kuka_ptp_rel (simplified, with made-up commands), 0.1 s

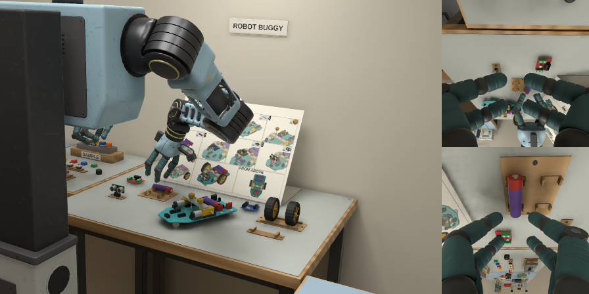R joints 51 9 -70 68 -115 66 50, 487 69 60, 0 41 -91, -100 1 0, 31, tips 19 -23 131, 19 24 131, -19 23 131, -19 -23 131. L joints 77 70 -98 103 -76 59 24, 439 258 131, 0 -41 -91, 100 0 0, 16, tips 19 16 109, 19 -16 109, -19 -16 109, -19 16 109. Torso joints 782. Base. Camera -739 -737 534, 87 42 -25, 45 -89 4

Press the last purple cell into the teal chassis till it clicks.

R: PTP_REL {A1 -0.18, A2 -0.06, A3 -0.05, A4 -0.41, A5 0.00, A6 -0.31, A7 -0.34}
R: GRIP(30.4)
L: GRIP(16.6)
